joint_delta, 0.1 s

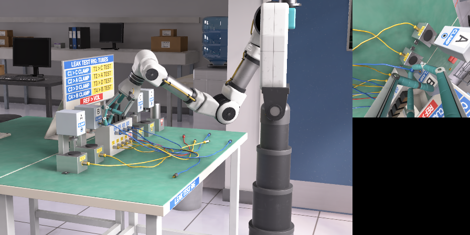R joints 24 2 -34 104 -8 -98 41, 636 -75 162, 55 -8 -83, 82 -13 56, 37, tips 0 53 154, 10 3 199, -11 4 199. Torso joints 467. Base. Camera -22 1854 562, 19 -96 -18, -98 -20 0

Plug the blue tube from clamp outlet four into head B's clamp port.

R505500503493504504498485t500500500i494499498m506499498
